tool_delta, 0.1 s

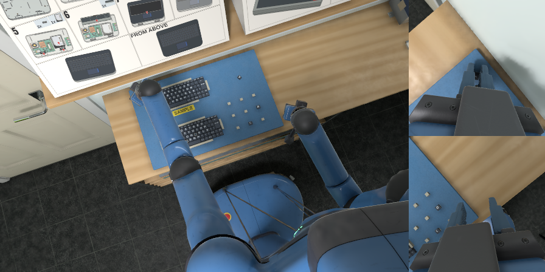R 307 1229 315, 9 90 42, 98 0 -21, 45. L -287 1304 403, -38 90 24, 52 -1 85, 13. Base. Camera 1342, -2 98 17, 100 2 0

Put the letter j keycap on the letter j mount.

R500500500 L495500482495500511487 B500500500
